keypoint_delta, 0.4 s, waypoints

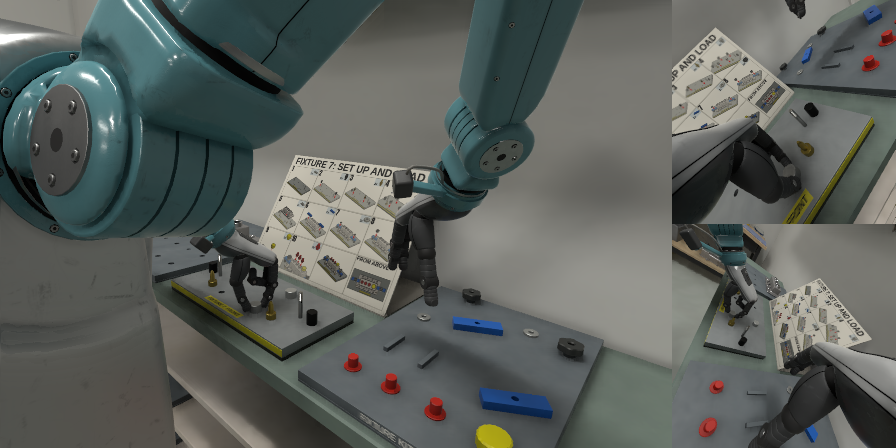R 111 200 489, 0 100 0, -21 0 98, 96, tips 15 -12 123, 21 106 124, 4 106 125. L -130 315 632, 0 100 0, -84 0 -54, 8, tips 15 -30 124, 15 -61 126, 6 -45 63. Base. Camera 355, 1 25 97, 100 -4 0

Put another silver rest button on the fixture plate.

R500500500 L500500500497500497504500503t500502500i500499500m500500500 B500500500
